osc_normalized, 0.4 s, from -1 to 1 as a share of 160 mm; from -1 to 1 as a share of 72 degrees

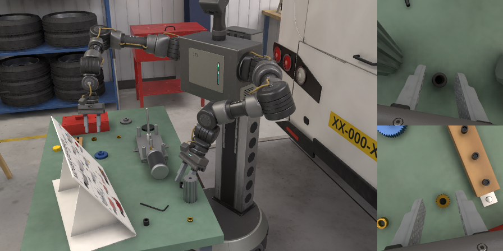R 581 -279 896, 22 26 -94, 76 -65 0, 41. L 535 266 864, 52 -9 -85, -17 -98 0, 39. Base. Camera 1262 1070 1633, -62 -65 -45, -72 69 -1

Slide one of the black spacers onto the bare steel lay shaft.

[0.000, 0.000, 0.000, 0.000, 0.000, 0.000, 0.25, -0.006, 0.002, 0.000, 0.000, 0.000, 0.000, 1.00, 0.000, 0.000, 0.000]
